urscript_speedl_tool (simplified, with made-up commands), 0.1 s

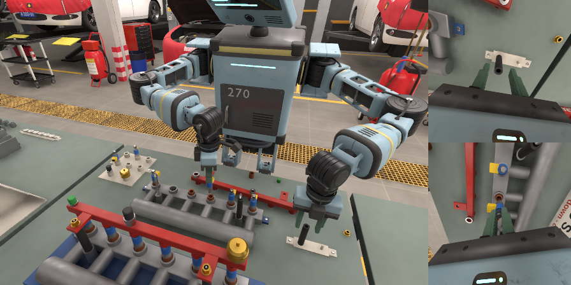R -16 494 561, -1 100 0, 1 0 -100, 11. L 270 545 412, -1 100 0, 95 1 -32, 42. Base. Camera 1486, 0 54 84, 100 0 0

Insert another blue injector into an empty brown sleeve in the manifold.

right: speedl(in_tool([0.000, 0.000, 0.000, 0.00, 0.00, 0.00]), a=5)
right: rq_move(255)
left: speedl(in_tool([0.000, 0.000, 0.000, 0.00, 0.00, 0.00]), a=5)
left: rq_move(157)
set_base([0.000, 0.000, 0.00])
